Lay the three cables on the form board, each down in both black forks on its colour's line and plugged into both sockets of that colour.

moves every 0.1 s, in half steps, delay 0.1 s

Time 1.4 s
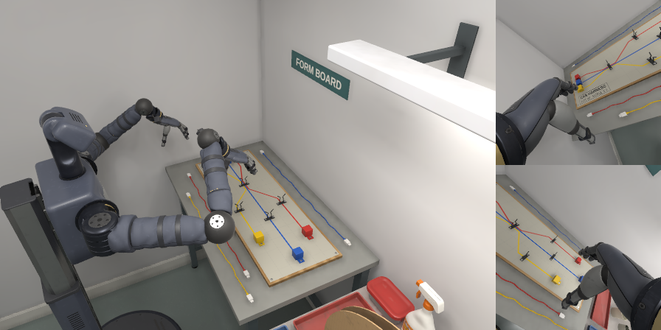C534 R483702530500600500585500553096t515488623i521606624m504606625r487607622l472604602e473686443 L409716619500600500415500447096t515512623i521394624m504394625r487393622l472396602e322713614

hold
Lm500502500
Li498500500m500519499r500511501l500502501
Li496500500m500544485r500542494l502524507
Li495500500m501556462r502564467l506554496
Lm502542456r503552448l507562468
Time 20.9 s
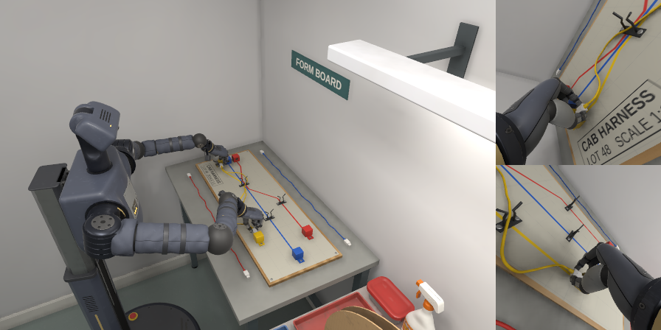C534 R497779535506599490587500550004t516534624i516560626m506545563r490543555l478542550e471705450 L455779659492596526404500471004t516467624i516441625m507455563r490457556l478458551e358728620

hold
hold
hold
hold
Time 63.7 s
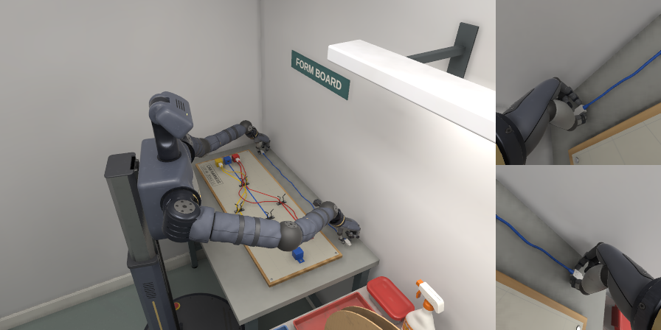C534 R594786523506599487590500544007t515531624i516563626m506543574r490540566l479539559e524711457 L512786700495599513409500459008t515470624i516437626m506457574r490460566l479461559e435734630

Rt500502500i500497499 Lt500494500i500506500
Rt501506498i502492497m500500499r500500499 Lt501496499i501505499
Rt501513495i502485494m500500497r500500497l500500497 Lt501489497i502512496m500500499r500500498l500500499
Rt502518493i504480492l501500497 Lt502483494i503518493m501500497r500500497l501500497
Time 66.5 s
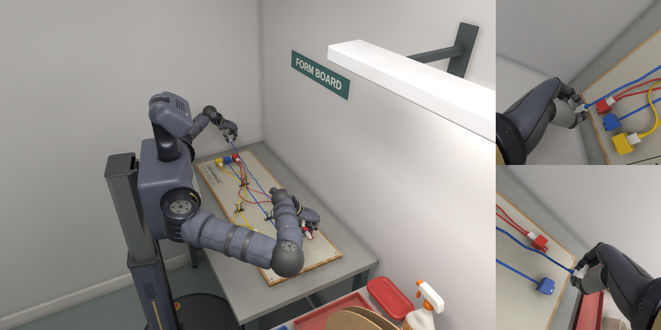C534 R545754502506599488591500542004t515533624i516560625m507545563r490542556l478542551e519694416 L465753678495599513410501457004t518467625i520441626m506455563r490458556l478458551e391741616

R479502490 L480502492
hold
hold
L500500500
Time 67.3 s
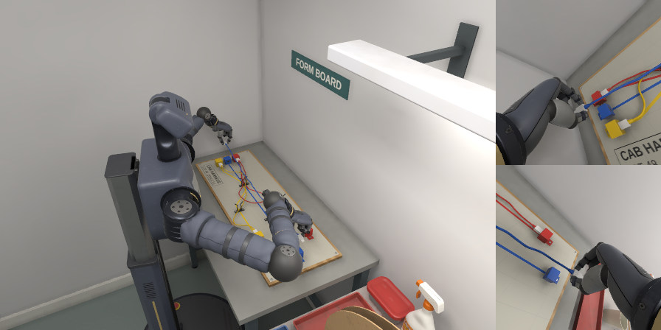C534 R541754500506599487591500541004t515533624i516560625m507545563r490542556l478542551e519694415 L461754676494599513410500457004t518467625i520441626m506455563r490458556l478458551e390741615

R500568504495504498500 L504568498506494504500
R498582510495504498500 L508582494508492503500
R491570530496502497500 L513570473505492502500t502479493i502519492
R482544552496500497500 L519542450504494503500
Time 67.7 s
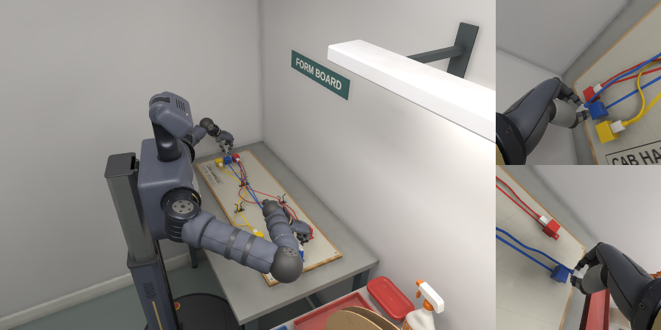C534 R540770503507598483592500539004t515533624i516560625m507545563r490542556l478542551e521703422 L463770674491598517412500452004t522467625i517442626m506455563r490457556l478458551e389748606

R474520563 L525518435503498501500t499480493
R471508562 L526510437
R481516541 L517518460
R492530515 L507532483
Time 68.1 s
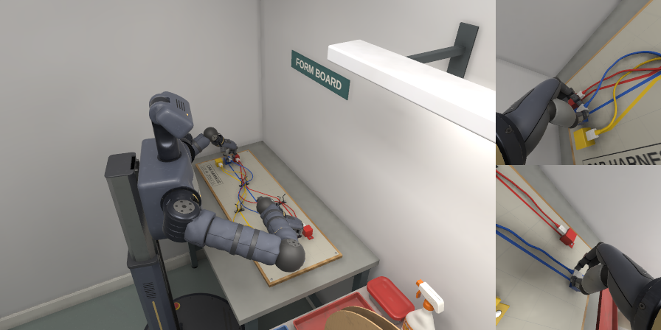C534 R535773514507598482592500539004t515533624i516560625m507545563r490542556l478542551e523707433 L467773663490598518413500451004t521467625i518441626m506455563r490457556l478458551e389751601

R500530496502490499500 L498530501500510500500t498480493i501520492
R502520490502482499500 L496520509500518500500
R502510490500486500500 L495508507
L497502504499504498500
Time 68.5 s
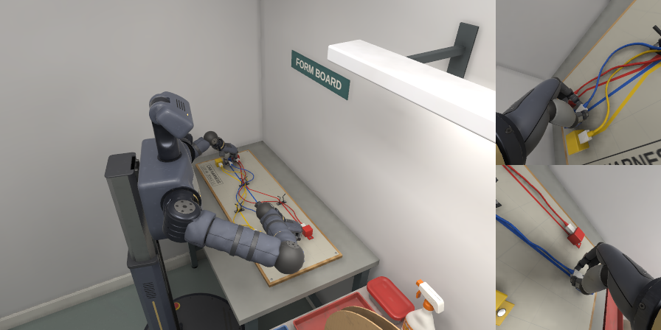C534 R535779514509598483589500546004t515533624i516560625m507545563r490542556l478542551e523709434 L467779663492598519409500458004t520467625i516441626m506455563r490457556l478458551e388751600

hold
Lt498481493
hold
hold
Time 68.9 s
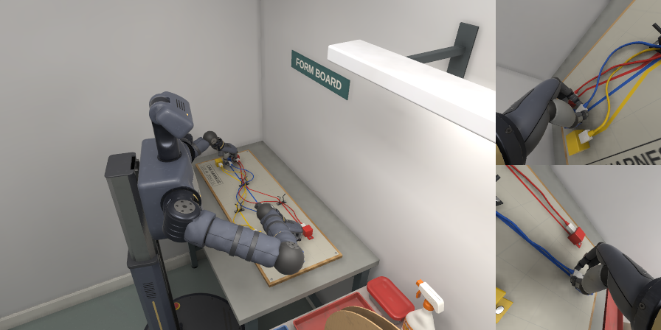C534 R535779513509598483588500547004t515533624i516560625m507545563r490542556l478542551e523709433 L467779663492598519409501459004t519467625i516441626m506455563r490457556l478458551e387751600

L499500498503512501500
L499500498504522503500
L499500498504528503500t498481493
L501500497504528500500
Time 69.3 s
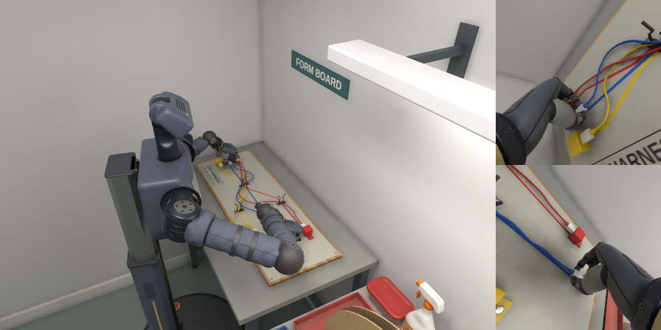C534 R535779513509598483588500547004t515533624i516560625m507545563r490542556l478542551e523709433 L467779663494597521404500471004t518467625i516441626m506455563r490457556l478458551e385748602

L498500496504524500500
L499498498503518501500
L500498500501510502500
L500500500500504500500
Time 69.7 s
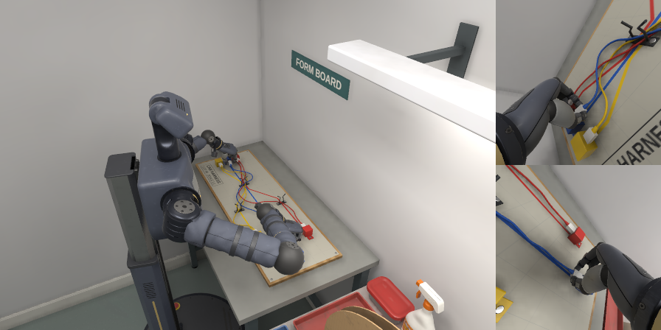C534 R535779513509598483588500547004t515533624i516560625m507545563r490542556l478542551e523709433 L467779663496597524401500484004t516467625i516441626m506455563r490457556l478458551e383746604

hold
hold
hold
L499500498500492500500
L501500497500484500500
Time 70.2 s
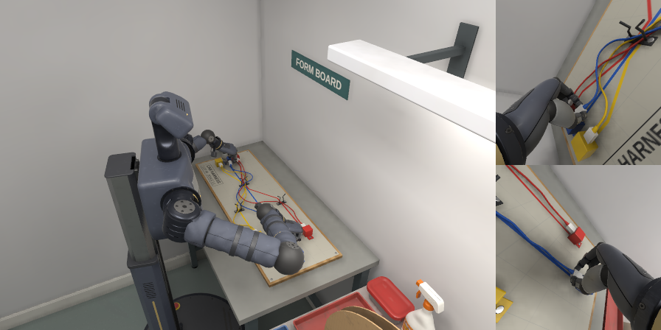C534 R535779513509598483588500547004t515533624i516560625m507545563r490542556l478542551e523709433 L467779663497597524401500484004t516467624i516441626m506455563r490457556l478458551e383746603

L501498497500482500500
L501498497498482501500
L501500497498484501500
L502500499500488500500
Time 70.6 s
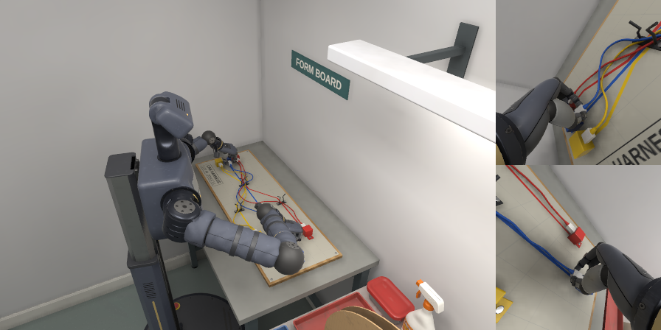C534 R535779513509598483588500547004t515533624i516560625m507545563r490542556l478542551e523709433 L467779662493597523404500471004t516467624i516441626m506455563r490457556l478458551e385749601

L500500500t500481494i504521492
L500500500500498500500
hold
hold
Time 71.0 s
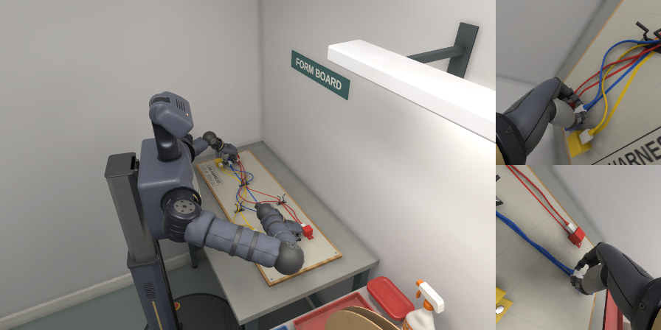C534 R535779513509598483588500547004t515533624i516560625m507545563r490542556l478542551e523709433 L467779662492597522405500468004t515467625i518441626m506455563r490457556l478458551e385749601

hold
Lt505480493
L498498501500498500500
R499500498500498500500 L498500501502492499500
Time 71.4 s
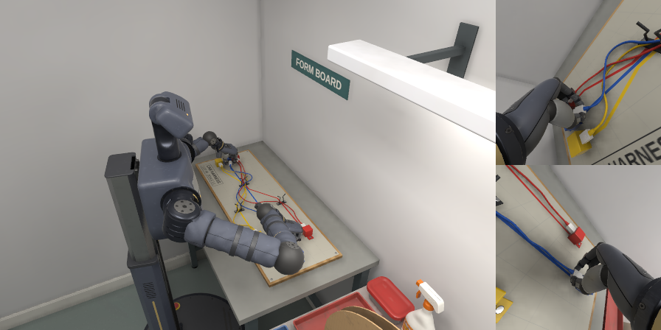C534 R535779513509598483588500547004t515533624i516560625m507545563r490542556l478542551e523709433 L467779662492597522406500467004t513467624i519442626m506455563r490457556l478458551e385749601

R501500497500496500500 L499500503502490499500
R502500495 L499500503
R504500494 L497498504501498502500t506480493
R501500493 L496500505
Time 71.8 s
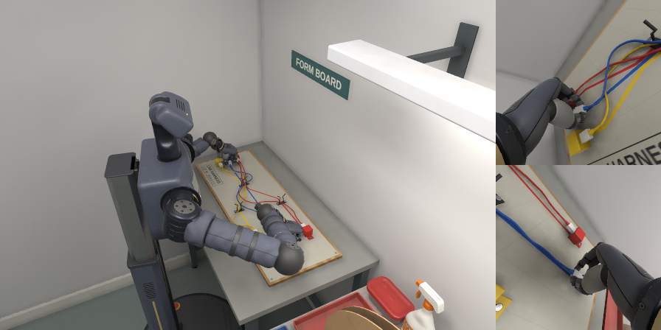C534 R535779513509598483587500548004t515533624i516560625m507545563r490542556l478542551e522709432 L467779663492597523407501463004t513467624i519442626m506455563r490457556l478458551e386750600

R501500493 L496500506500500500500
R501500493 L496500506
R503500492 L496498505
R503500492 L494500505
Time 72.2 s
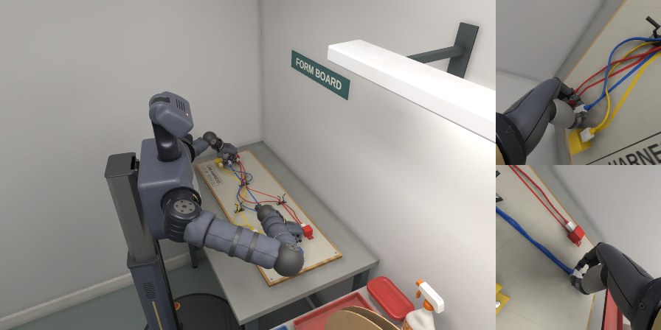C534 R536779512509598483587500549004t517533624i516560625m507545563r490542556l478542551e522708430 L466779664491597523407500463004t516467625i519442626m506455563r490457556l478458551e386750600

R503500492 L493500508t505480493
hold
Rt499517494
hold
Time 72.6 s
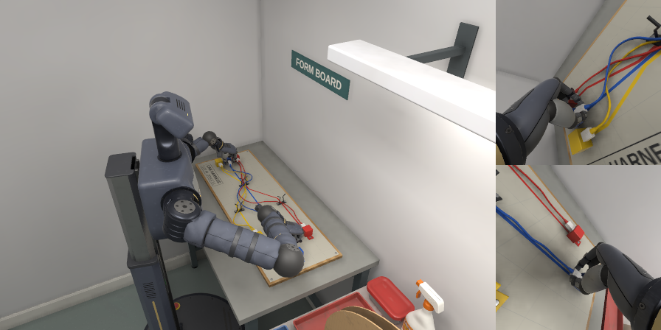C534 R536779511509598484587500549004t517534624i516560625m507545563r490542556l478542551e522708430 L466779664491597523407500463004t519467625i519441626m506455563r490457556l478458551e385750600

hold
Lt500481494
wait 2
R503504492490502494500t499520492i504478491 L496502505511498503500t500477492i501525489
R503506489485504492500t499527489i505472487 L494504505517498507500t501470487i503531483
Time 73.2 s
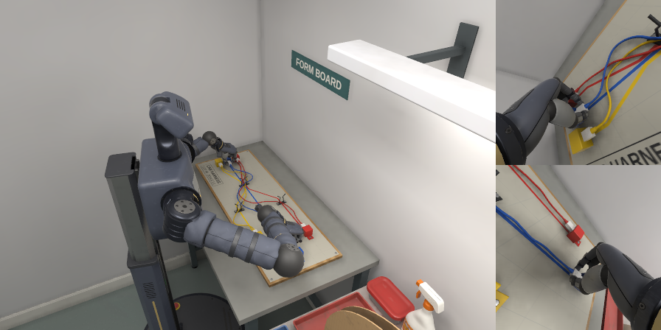C534 R536779511510598483587500549004t517534624i516560625m507545563r490542556l478542551e522708431 L466779665491597523407501463004t520467625i519441626m506455563r490457556l478458551e385750600

R506504486495506498500t499528488i505471486 L492504511505498502500t501469487i504532483
R511502481509504504500i505470486 L490500516489500497500i505532483
R510500479515496508500 L488498515481508494500t499470487
R510502479514488509500i504471486 L486498512484516495500t497471487
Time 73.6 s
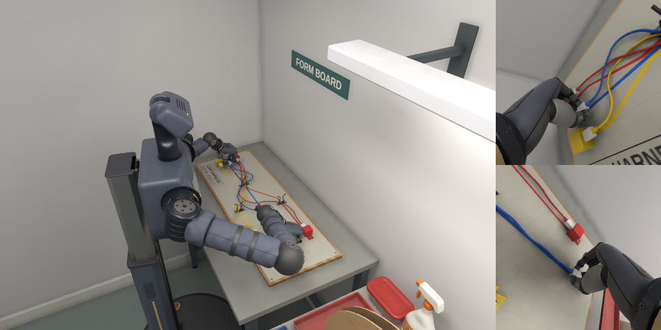C534 R536780511510598482588500547003t517534624i517559625m507545563r490542556l478542551e522708430 L466780666491596525407501462003t522466625i516441626m506455563r490457556l478458551e385750600

R510504479500486500500 L488502506498516501500
R509506482486490491500 L489504505514512506500
R508508485480498488500 L493506504522502509500t495473488
R510508484481508489500t500528488i505470485 L495506503520492508500t494473488
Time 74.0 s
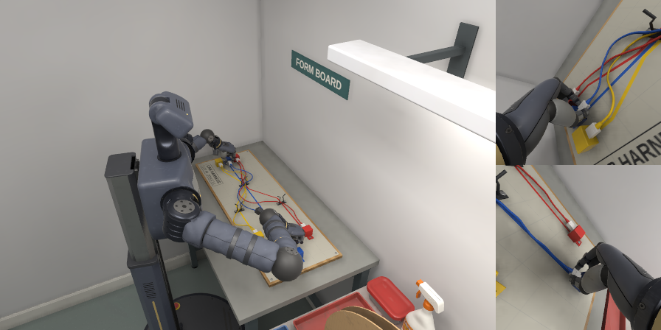C534 R536779510511598484583500556003t519534624i517560625m507545563r490542556l478542551e522707428 L465779667494597525404501473002t524464624i515440626m506455563r490457556l478458551e383747602

R513506482495514498500 L492504506504488503500t492475489i507534483
R516504478510514506500 L489502510487490496500
R512502476516502510500 L489500513479500495500
R507504478511492508500 L486502512483510498500t491475489i507534482
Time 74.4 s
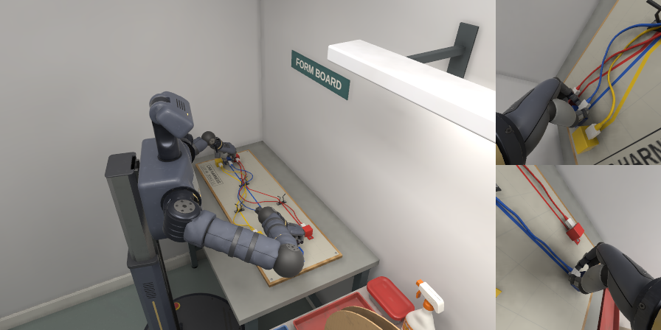C534 R537780509510598485586500551002t521535623i516560625m507545563r490542556l478542551e521707425 L465780668493597523405501467002t524464624i515440626m506455563r490457556l478458551e384747603

R505506484498492501500 L488502508499508503500
R504508487487498493500 L491504505514502506500t489475489i507535482
R505508488487502493500 L491506505
hold
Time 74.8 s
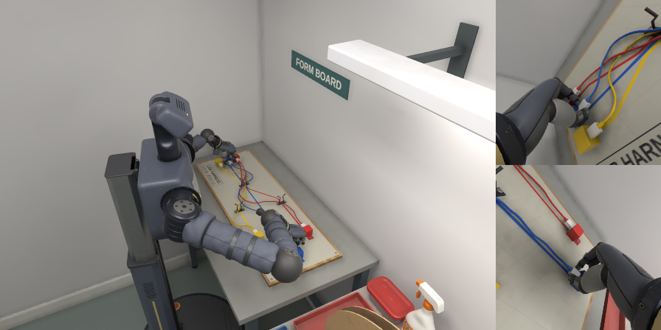C534 R537779509511598485583500556002t522535623i516560625m507545563r490542556l478542551e521707425 L465779668494597524404501472001t523464624i515440626m506455563r490457556l478458551e384747603

Lt488475489
hold
hold
Lt488474488i507536481
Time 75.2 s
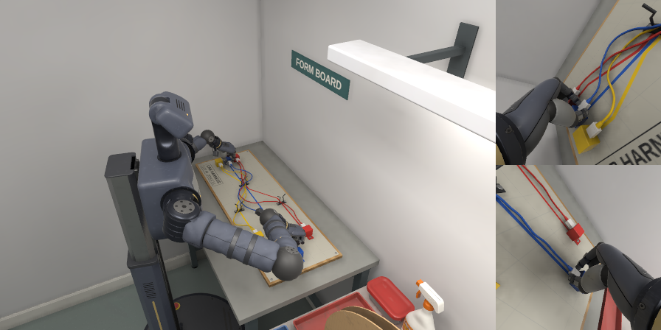C534 R537779509511598484583500556002t522535623i516560625m507545563r490542556l478542551e521707426 L465780667494597524404501472002t522464624i516440626m506455563r490457556l478458551e383747603

hold
hold
hold
L493504508511500503500t488474488
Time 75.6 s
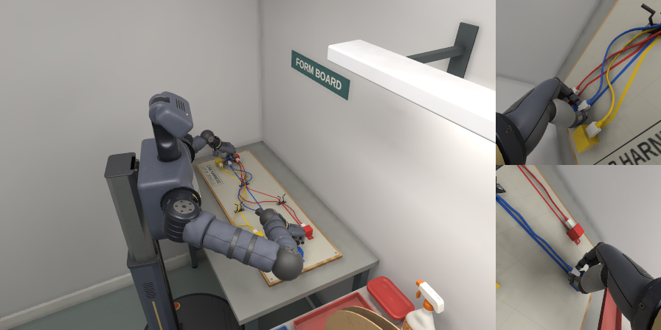C534 R537779509511598484583500556002t522535623i516560625m507545563r490542556l478542551e521707426 L465780667494597524404501472003t520465624i516440626m506455563r490457556l478458551e383747603

L493504508514498506500
L492502511504496503500
L490502516490494498500
L489502519482498496500
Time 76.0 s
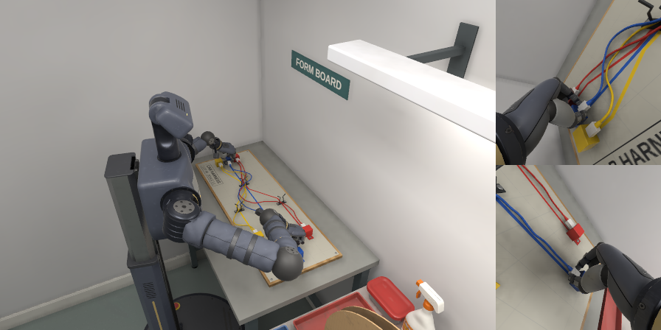C534 R537779509511598484583500556002t522535623i516560625m507545563r490542556l478542551e521707426 L465780667493596527404501471003t516466624i516441626m506455563r490457556l478458551e383747602

L489502519485504497500t503469486i506532484
L492502515501504502500
L492504511514502506500
L493504508513500504500
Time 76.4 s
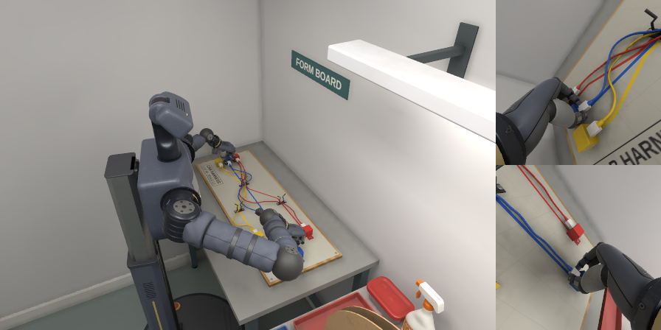C534 R537779509511598484583500556002t522535623i516560625m507545563r490542556l478542551e521707426 L464779668495598521404501473003t519465624i516441626m506455563r490457556l478458551e383746604

Lt498471487
hold
hold
hold
R504506491497510499500t498514495i503484494 L494504505t496471487
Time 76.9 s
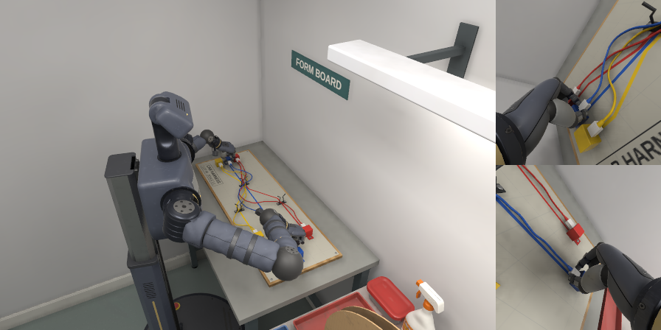C534 R537779509511598484583500556002t522535623i516560625m507545563r490542556l478542551e521707426 L465779668495597525404501473003t520465624i515440626m506455563r490457556l478458551e383746603

R503504496497518499500t499500500i500499500 L496504502
R502502499498522501500t500499500i500501500 L498502501500500500500
R500500504500520500500t500498500i499502500 L500500500
R498500505500512500500t500497500i499503500
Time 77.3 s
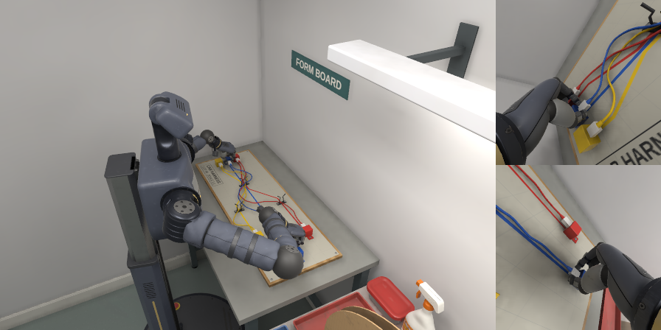C534 R537779509509598482590500544006t521532624i516562626m507545563r490542556l478542551e522709429 L465779668495597525404501473003t519465624i515440626m506455563r490457556l478458551e383746603

Rt498495500i499505500m500500502r500499502l500499501
Rt496495500m500497504r500497503l501497503
Rt496497500m500499507r500498506l500499504
Rt496499500m500500504r500499504l500499503 Lt498477491i505526489
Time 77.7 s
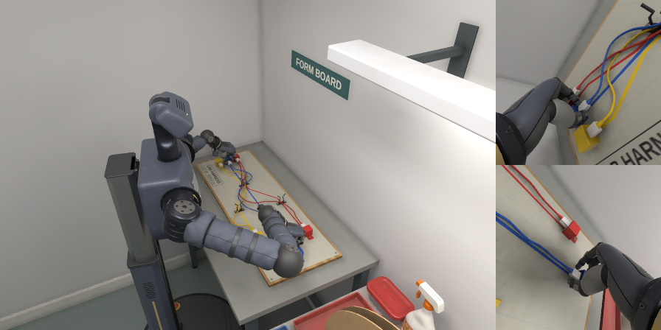C534 R537779509508598482590500543012t519528624i515567626m507543566r490540558l478540553e522709430 L465779668494597525404501473003t518466624i516441626m506455563r490457556l478458551e383746603

Rm500500503r500500503l500499506 Lt499492498i502509498
Rm500500502r500500502 Lt500501500i500499500
Rr500500502 Lt500502500i500498500
Rm500500502r500500502 Lt499503499i499497499
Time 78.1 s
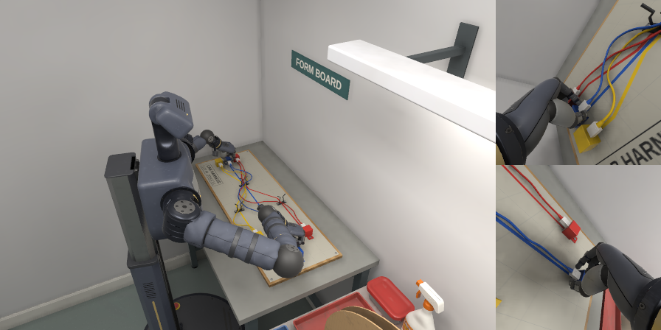C534 R537779509508598482590500543013t516527624i515567626m507543570r490540563l478539559e522709430 L465779668494597525404501473006t519467625i516439627m506455563r490457556l478458551e383746603

Rm500500502r500500502l501500501 Lt499504499i499497499
Rm499500502r500500502 Lt498511500i499488499m500502503r500502504l500502504
Rm499500502r500500502 Lt498509501i500490500m500501503r500501503l500501503
Rm500500502 Lt497509501i500494500m500501507r500502507l501502506
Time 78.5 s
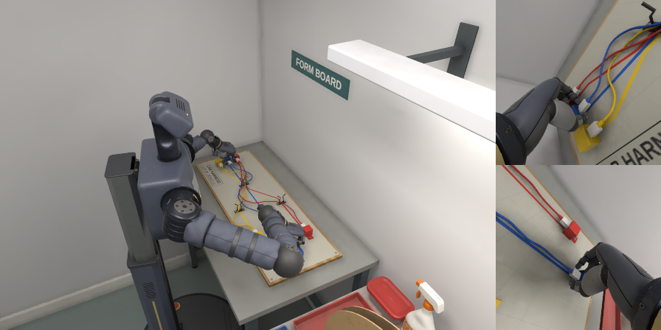C534 R537779509508598482590500543013t516527624i515567626m506543572r490540565l479539560e522709430 L465779668494597525404501473019t517476624i515429626m506456565r490459558l478460553e383746603

Rm500501502 Lt497503500m500501507r500501504
R500498500 L502502499m500500507l500500503
R501492502500502500500 L504504491495498498500r500500502l500500502
R499482503500504500500 L509508482490494498500t498501500m500500502r500500502l500500502
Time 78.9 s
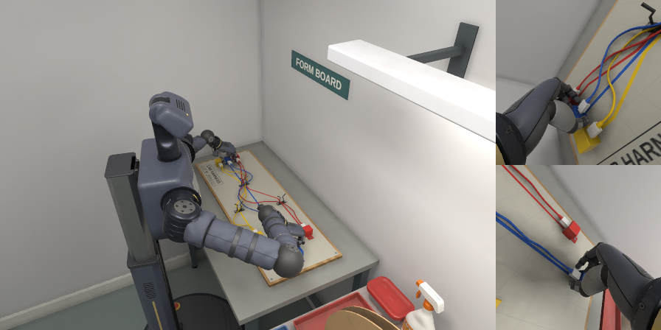C534 R537779509508598482591500542013t516527624i515567626m506543574r490540566l479539560e522709430 L465780667495597523404501473022t515479624i515428626m507457573r490460563l478460557e383747603

R499472503 L511510478490492498500m500500501r500500502
R501466502 L512508480490492498500t500499500r500500502
R502468499 L512508480490494498500r500500502l501500501
R499472498 L511508481490494498500
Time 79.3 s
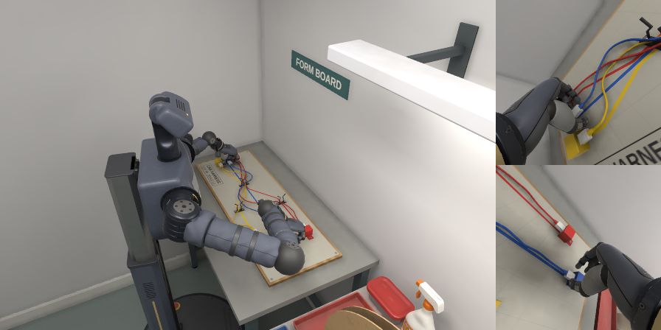C534 R537772510508598482591500541013t516527624i515567626m506543574r490540566l479539560e523705430 L468782663495599516405500467021t515478624i515428626m507457574r490460565l478461559e385749602

hold
R500494500 L503502496
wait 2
Lt500496500i500505500
Lt500495500i500506500
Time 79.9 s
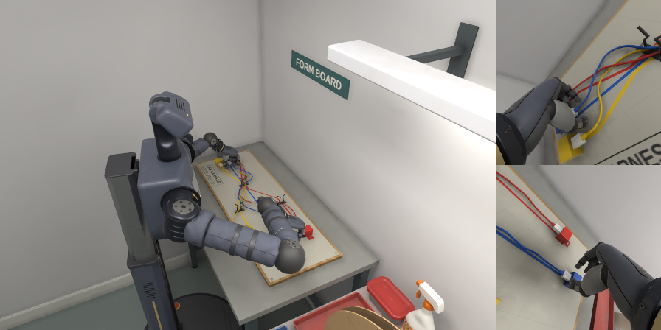C534 R537770510508598482591500541013t516527624i515567626m506543574r490540566l479539560e523704430 L468783661495599513406500466021t515478624i515428626m507457574r490460566l479461560e386749601

Li500506500
Lt500496500i500506500
Lt500496500i500506500
Lt500496500i500506500
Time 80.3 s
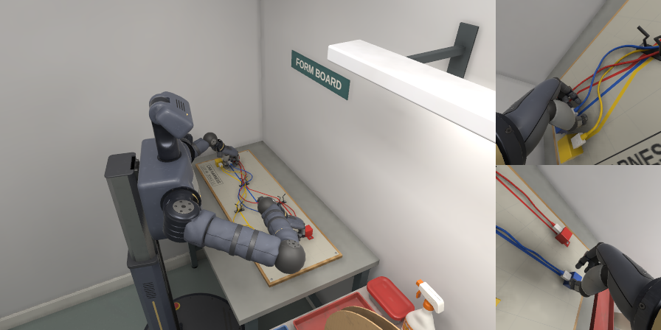C534 R537770510508598482591500541013t516527624i515567626m506543574r490540566l479539560e523704430 L468783661495599513406500466012t515473624i515435626m507457574r490460566l479461560e386749601

Lt500496500i501507500
Lt500496500i501507500
Lt500496500i501507500
Lt500496500i501507499
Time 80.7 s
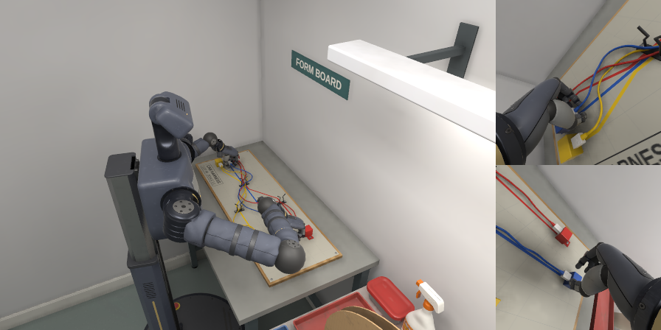C534 R537770510508598482591500541013t516527624i515567626m506543574r490540566l479539560e523704430 L468783661495599513406500466003t515468624i516443626m507457574r490460566l479461560e386749601

Lt500496500
Lt500496500i501506499
Lt500495500
L497500504t500495500
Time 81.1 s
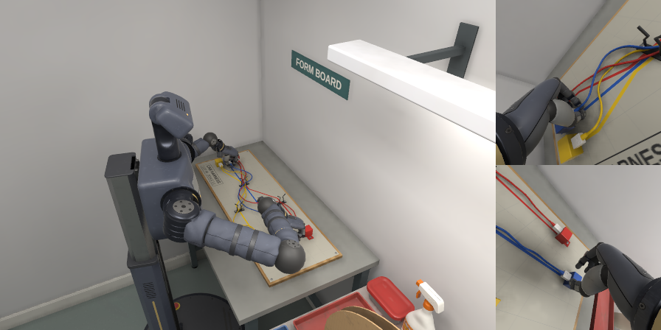C534 R537770510508598482591500541013t516527624i515567626m506543574r490540566l479539560e523704430 L468783661495599513406500466000t515463624i517449625m507457574r490460566l479461560e386749601

L497500508t500499500i499500500
L494502514500506500500t501493498i501506498r500500499l500500499
L491502518500512500500t500487495i502513495m500500497r500500497l500500497
L489502519500510500500t500481493i504519492
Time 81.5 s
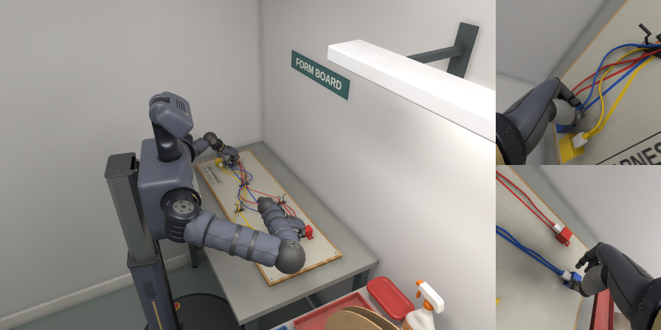C534 R537770509508598482591500541013t516527624i515567626m506543574r490540566l479539560e523704430 L468783662495599513405500469000t518462625i517449625m507457574r490460566l479461559e386748603

L488504524502506499500m500500497r500500497
L487504527m500500497r500500497l501499498
L486506530m500500497l501499498
L484506531m500500497r500500497l501499498
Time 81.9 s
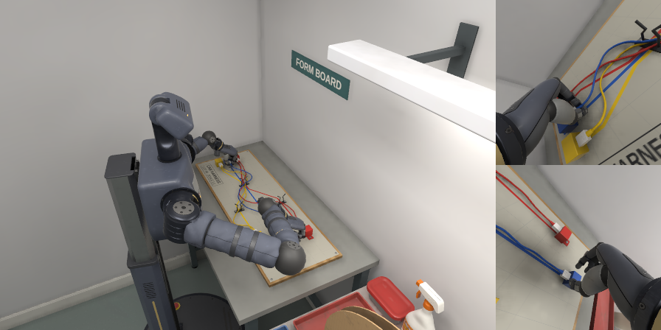C534 R537770509508598482591500541013t516527624i515567626m506543574r490540566l479539560e523704430 L468783663496599513404500473000t522460624i517450625m507456570r490460562l479460556e385747604

R497498508 Lm500500497r500500497l500500498
hold
Lm500500497r500499497l500500498
L488506520r500500498
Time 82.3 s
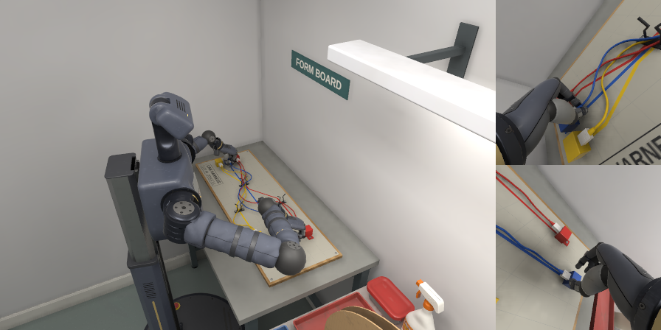C534 R537770509508598482591500541013t516527624i515567626m506543574r490540566l479539560e523704430 L467783664497599513404500473000t523459624i517450625m507456566r490460559l479460554e385747604

L493504513501494502500t494492496i502510496m500500501r500500501l501500500
L497502504500492500500t493504499i500495499m500500506r500501504l500500503
R497498504 L502500495502492499500t493513500i498485500m500499508l500501504
L505498488502492499500t493514501i498482500m500500506r500500507
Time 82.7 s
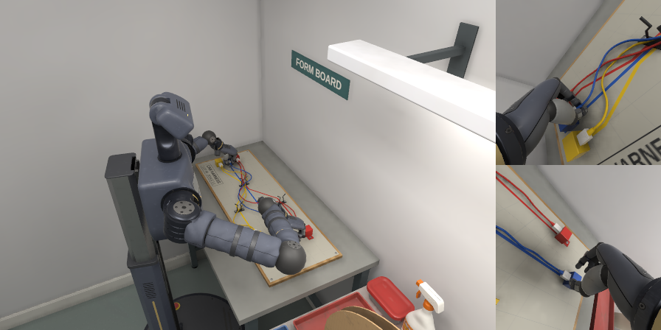C534 R537770510508598482591500541013t516527624i515567626m506543574r490540566l479539560e523704430 L467783664496599513405500470000t521460623i517449625m507457568r490460560l479460554e385748603

L507496487500494500500t494514501i498482500m500501503r499499504l501502503
R501500497 L508496489t497508501i499493500m500500502r500499503l501501503
R501500497500502500500 L506496495t500502500i500500501r500500502l500500502
R500498500 L504492498r500500501
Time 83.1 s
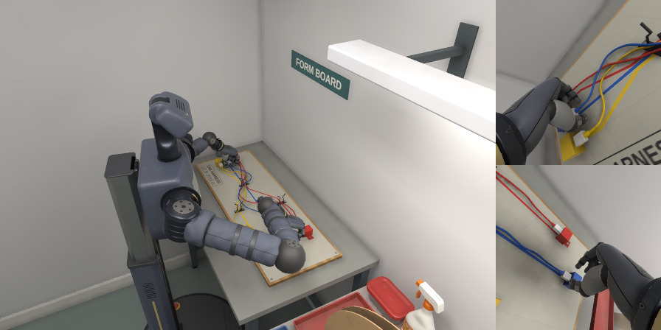C534 R537770510508598482591500541013t516527624i515567626m506543574r490540566l479539560e523704430 L468782662495599513406500466016t514475624i515430625m507457573r490460565l479462558e386749602

R498484501 L500478500l500500501
R500464500 L499462498t500499500
R500440500 L497440499
R501424502 L497424499500498500500
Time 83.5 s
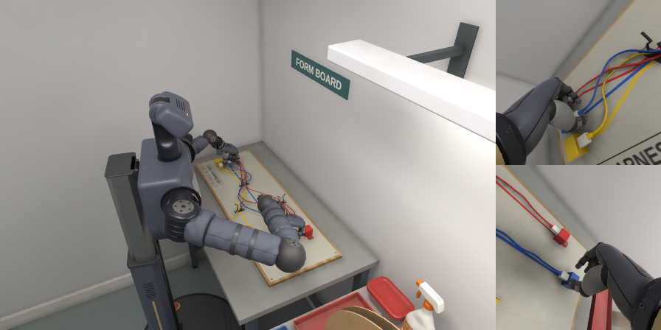C534 R537765510508598482591500540013t516527624i515567626m506543574r490540566l479539560e524700429 L469776662496599513406500467014t515474624i515433626m507456574r490460566l479461559e385747605

R501424502 L498424501e507484526
R500436500 L500436500
R500454500 L500456500
R500472500 L500472500
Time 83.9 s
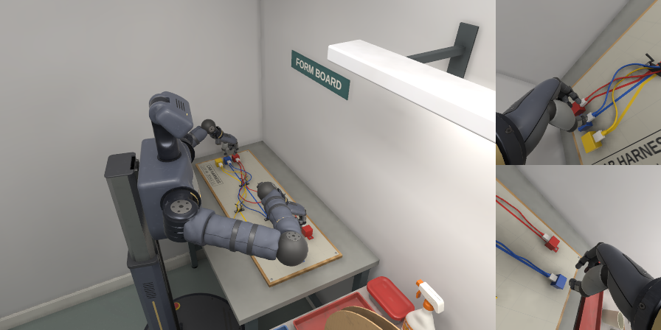C534 R537750510508598482592500540013t516527624i515567626m506543574r490540566l479539560e524693429 L468762662496599513406500466014t515473624i515433626m507456574r490460566l479461559e386744609

R500486500 L500486500
hold
hold
hold
